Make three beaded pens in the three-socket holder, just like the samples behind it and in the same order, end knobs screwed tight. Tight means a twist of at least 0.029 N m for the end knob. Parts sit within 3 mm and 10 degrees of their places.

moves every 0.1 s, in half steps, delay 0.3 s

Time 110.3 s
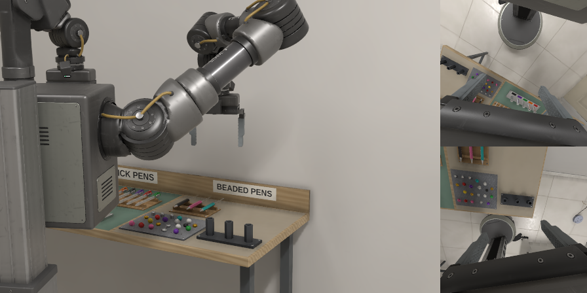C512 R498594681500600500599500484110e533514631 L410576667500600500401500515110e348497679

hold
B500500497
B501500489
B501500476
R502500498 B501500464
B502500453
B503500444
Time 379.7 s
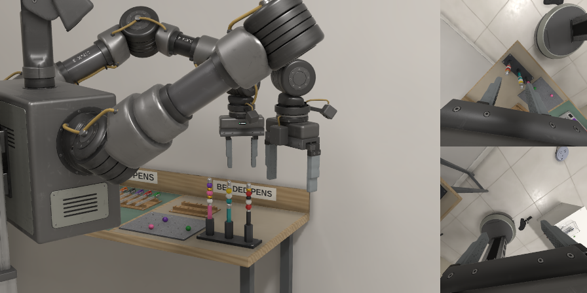C512 R535594586500600500559500419110e525514526 L511606679500600500400500493050e449521690

L468482496
hold
hold
hold
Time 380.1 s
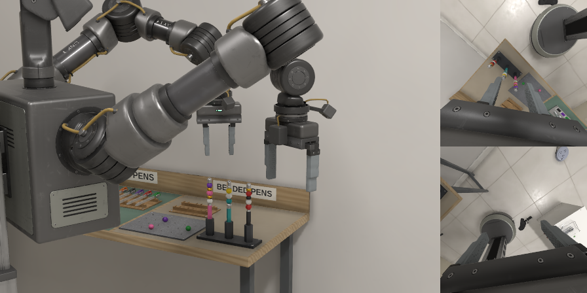C512 R535594586500600500559500419110e525514526 L497598677501600500400501493050e438512698

hold
hold
hold
hold
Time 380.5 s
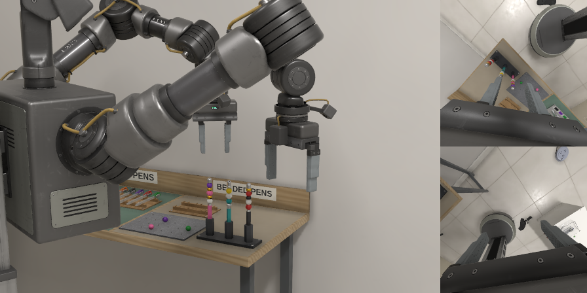C512 R535594586500600500559500419110e525514526 L496598677500600500400500493050e438511698

hold
hold
hold
hold
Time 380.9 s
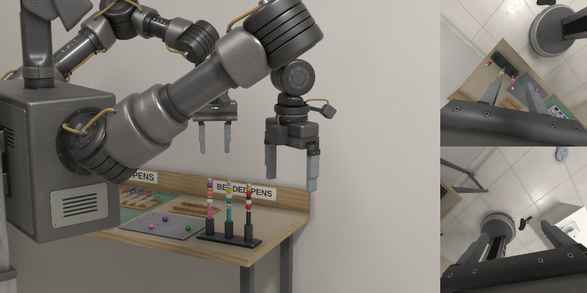C512 R535594586500600500559500419110e525514526 L496598677500600500400500493050e438511698

hold
hold
hold
hold
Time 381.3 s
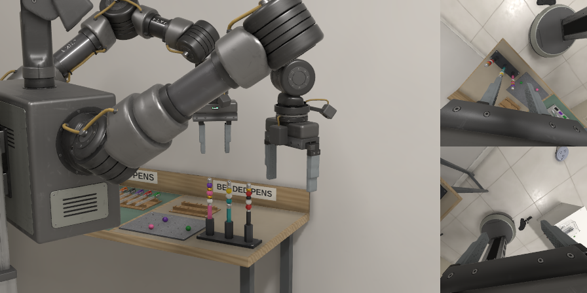C512 R535594586500600500559500419110e525514526 L496598677500600500400500493050e438511698

done
